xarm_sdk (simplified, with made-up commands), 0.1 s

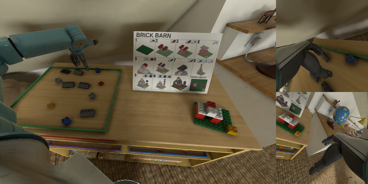R 455 -354 199, 0 0 -100, 100 0 0, 96, tips 15 -12 123, 21 106 124, 4 106 125. L 500 607 82, -1 0 -100, -3 -100 0, 76, tips 15 -1 124, 24 -92 126, 6 -92 125. Base. Head 32 49. Camera 229 41 458, 56 35 -76, 53 -85 0
right.set_servo_cartesian([455.2, -354.5, 198.6, 180.0, 0.0, 90.0])
right.set_gripper_position(850)
right.move_thumb(15.0, -12.0, 123.1)
right.move_index(21.2, 105.6, 124.3)
right.move_middle(4.1, 106.3, 125.3)
left.set_servo_cartesian([499.8, 607.3, 82.4, 179.8, 0.3, -1.8])
left.set_gripper_position(671)
left.move_thumb(15.0, -1.4, 124.3)
left.move_index(23.8, -91.9, 125.6)
left.move_middle(6.4, -92.3, 125.4)
base.move(0.0, 0.0, 0.0)
head.move(32.0, 49.0)

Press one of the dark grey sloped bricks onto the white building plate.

right.set_servo_cartesian([455.3, -354.6, 198.6, 180.0, 0.0, 90.0])
left.set_servo_cartesian([496.7, 650.2, 68.4, 180.1, -0.1, 6.2])
left.set_gripper_position(672)
left.move_thumb(14.8, -2.0, 124.2)
left.move_index(23.7, -92.1, 125.6)
left.move_middle(6.5, -92.5, 125.4)
